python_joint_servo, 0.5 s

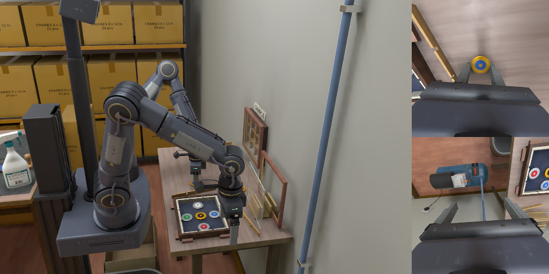R joints -3 13 -25 101 -15 61 -14, 399 -379 202, 0 0 -100, 0 100 0, 110. L joints 10 43 17 119 -61 37 47, 389 163 14, 0 0 -100, 19 98 0, 42. Torso joints 516. Base. Camera 179 -1153 876, 17 89 -43, 98 -18 1
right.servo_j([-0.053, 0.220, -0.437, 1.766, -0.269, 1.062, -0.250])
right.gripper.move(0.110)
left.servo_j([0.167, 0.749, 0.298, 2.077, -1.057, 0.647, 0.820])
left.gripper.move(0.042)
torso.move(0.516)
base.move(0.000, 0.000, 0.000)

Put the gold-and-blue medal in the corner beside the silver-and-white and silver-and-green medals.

left.servo_j([0.176, 0.684, 0.346, 2.083, -0.985, 0.701, 0.759])
left.gripper.move(0.033)
